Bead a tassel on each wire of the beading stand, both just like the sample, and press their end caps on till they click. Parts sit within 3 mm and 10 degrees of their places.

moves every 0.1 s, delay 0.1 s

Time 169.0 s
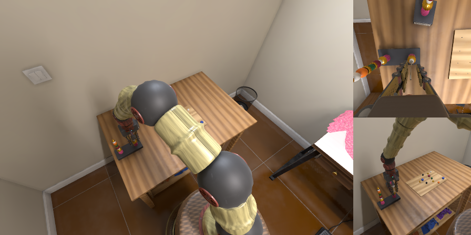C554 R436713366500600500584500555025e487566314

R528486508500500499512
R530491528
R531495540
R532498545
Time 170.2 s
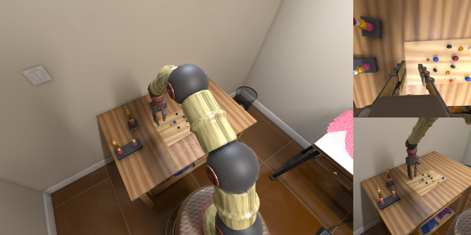C554 R474711404500600499584500554037e507570334

R543510532
R545510529
R547511526
R546513522501500500500
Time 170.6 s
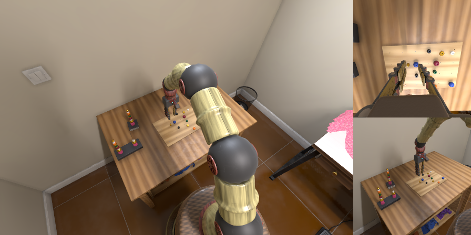C554 R491715418500600499584500554037e516576342

R543514517
R535514511
R526513506
R515511501
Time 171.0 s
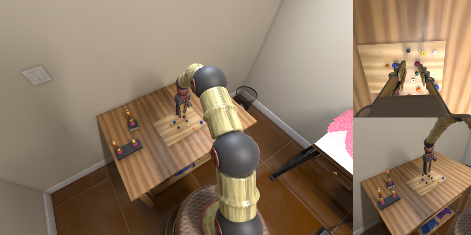C554 R510722426500600499584501554037e525583349

R506508500
R501505499
R500502499
hold
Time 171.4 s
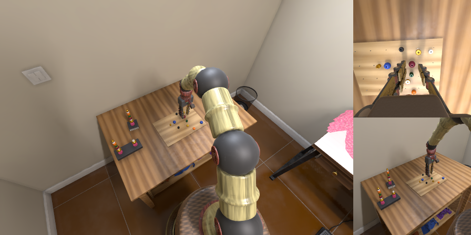C554 R512726427500600500584500554037e526585350

hold
hold
R500500500
R500502500
R500504500
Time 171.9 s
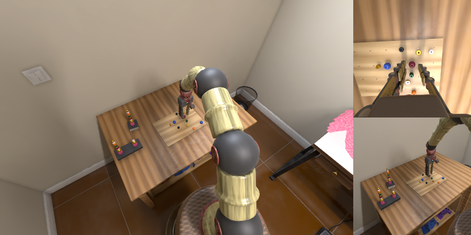C554 R512726427500600500584500554037e526585350

R501504499
R501504499
R501504499
R501504499
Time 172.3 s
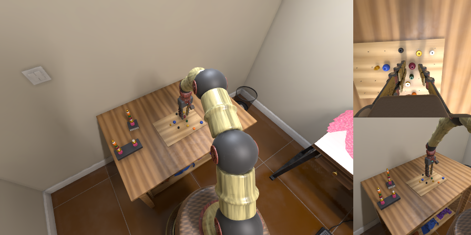C554 R512729427500600500584500554037e525587351

R501505499
R501504499
hold
R501499500
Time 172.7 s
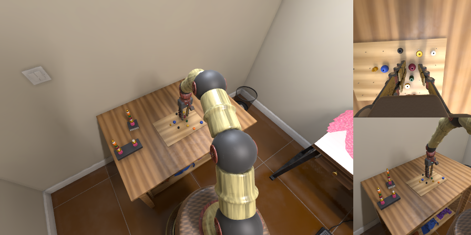C554 R512731427500600500584500554037e525589352

R501498499500500500479
hold
R500498500
hold
hold
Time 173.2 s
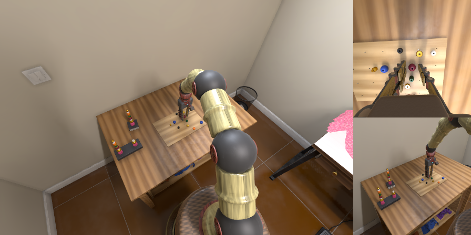C554 R512732427500600500584500554036e525589352

hold
hold
hold
hold
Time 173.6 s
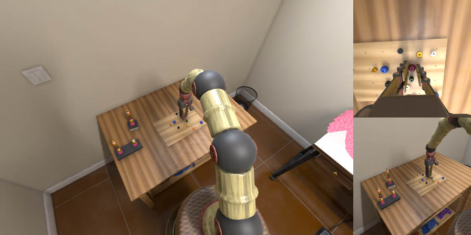C554 R512732427500600500584500554022e525589352

R501498499500500500490
hold
hold
hold
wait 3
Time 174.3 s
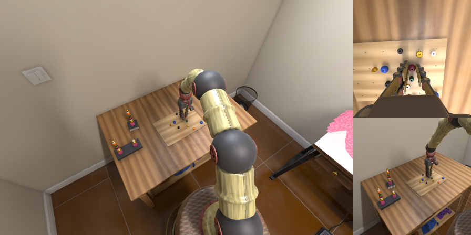C554 R512732427500600500584500554022e525589352

R499492497
R496484495
R486476489
R476473481
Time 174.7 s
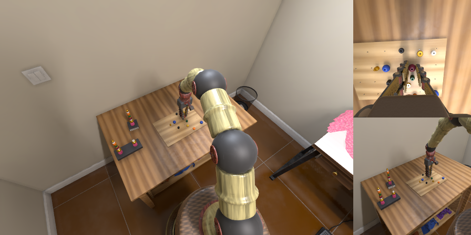C554 R511729426500600500584500554022e525587350

R467470476
R463470473
R462472472
R463473472
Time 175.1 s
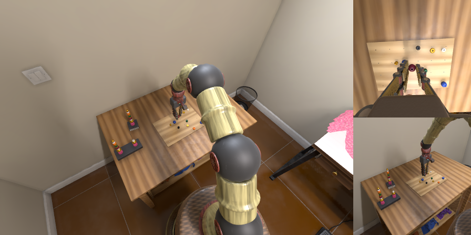C554 R496716417501600501584499554022e517573340

R462473472
R461474471
R461475471
R461475471
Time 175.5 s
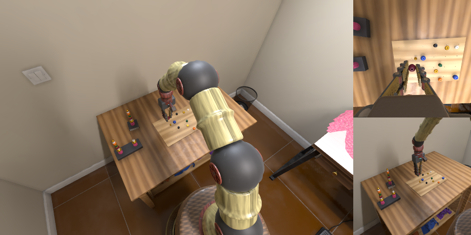C554 R482707406501600500584499554022e511567333

R461475471
R461476471
R460477471
R460478470
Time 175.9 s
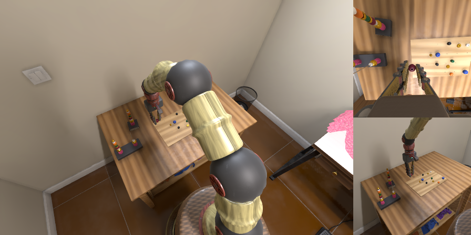C554 R463696393501600500584499554021e504559321

R460479470
R459480470
R461482472
R464486473
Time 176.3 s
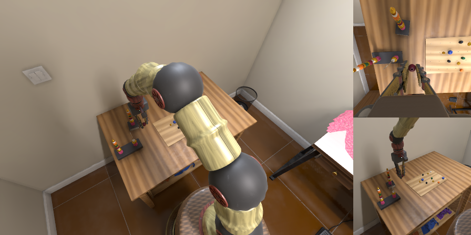C554 R448689383501600500584499554021e499556315

R470492477
R476496481
R484500488
R491501493
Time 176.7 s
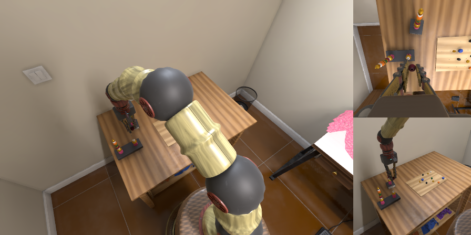C554 R435686373501600500584499554021e494555310

R497501496
R500500498
hold
R501499499
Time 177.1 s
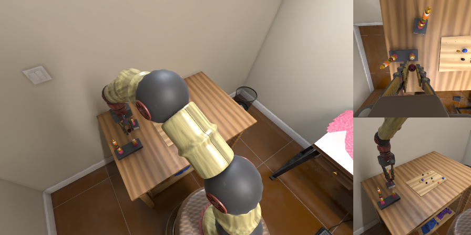C554 R432687371500600500584500554021e492556310

hold
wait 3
R502499500
R502501500
R501503499
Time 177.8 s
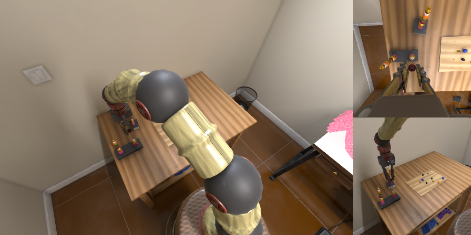C554 R432687372500600500584500554021e492556310

R501504499
R501504499
R502504499
R502503499
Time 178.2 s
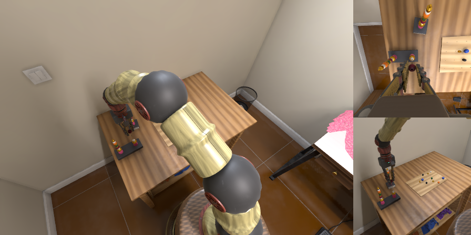C554 R432689371500600500584500554021e492557311

R502502499
hold
R501498499
hold
R501500499
R501509499
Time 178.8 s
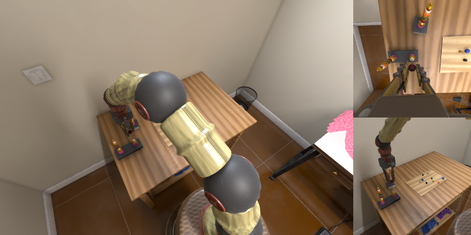C554 R432691371500600500584500554021e491558311

R501519499
R501528499
R501532500
R501532499
